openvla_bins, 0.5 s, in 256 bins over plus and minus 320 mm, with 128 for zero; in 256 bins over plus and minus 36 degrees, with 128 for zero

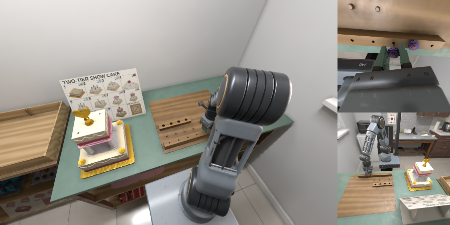R 213 83 717, 0 66 75, 84 -41 36, 27. Base. Camera 683, 0 -66 -75

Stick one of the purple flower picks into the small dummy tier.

104 115 113 129 133 133 56 128 128 128
